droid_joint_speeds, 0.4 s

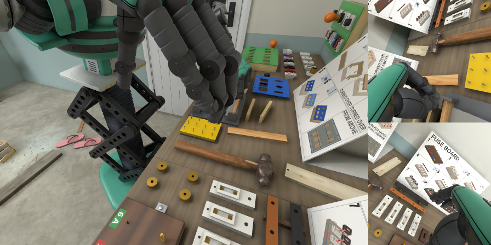R joints 31 102 -4 119 91 -69 30, 452 -366 1097, 0 0 -100, 100 0 0, 96, tips 15 -12 123, 21 106 124, 4 106 125, -13 107 122, -28 104 102. L joints 90 35 -92 115 48 -64 41, 481 -9 901, 15 14 -98, -72 70 -1, 0, tips 15 -42 125, 24 -51 126, 6 -51 125, -10 -41 62, -22 -40 56. Torso joints 236. Base. Camera 536 -516 1185, -32 72 -62, 92 39 -2

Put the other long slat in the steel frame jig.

[-0.01, 0.00, 0.01, 0.00, 0.00, 0.00, 0.00, 0.00, 0.000, 0.000, 0.000, 0.000, 0.000, 0.000, 0.000, 0.000, 0.000, 0.000, 0.000, 0.000, 0.000, 0.000, 0.000, 0.00, -0.02, 0.01, -0.15, 0.13, 0.16, -0.26, 1.00, -0.001, 0.015, 0.003, 0.003, -0.016, 0.002, 0.000, -0.013, 0.001, 0.000, -0.001, 0.003, 0.000, 0.000, 0.000, 0.000, 0.000, 0.000, 0.000]
